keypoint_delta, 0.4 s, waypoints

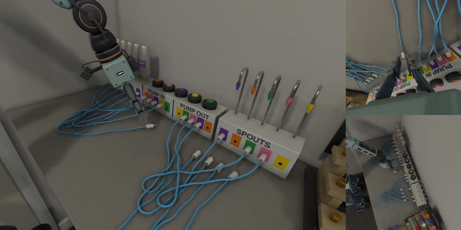R -88 285 485, 35 93 14, -38 1 93, 19. Base. Camera 1227, 3 52 85, 100 -6 0

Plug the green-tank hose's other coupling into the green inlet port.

R515548510498500496507500489 B500500500
